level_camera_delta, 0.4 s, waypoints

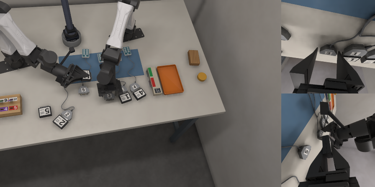R -96 1087 610, 91 30 -29, 33 -94 7, 16. L 16 1166 559, 9 87 -49, 98 0 18, 61. Camera 1984, 13 89 44, 99 -15 0

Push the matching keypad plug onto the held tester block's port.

R500500500500500500490 L500504500500500500500
